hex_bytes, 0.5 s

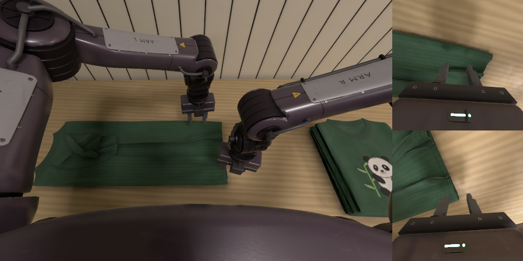R 118 525 179, 0 100 0, 96 0 -28, 43. L 5 521 372, 0 100 0, 99 0 11, 43. Base. Head 0 58. Camera 602, 0 85 53, 100 0 0

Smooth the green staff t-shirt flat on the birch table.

74D6EB8CF7FD81455F9AE82EAE79018188039039AD800800800800800
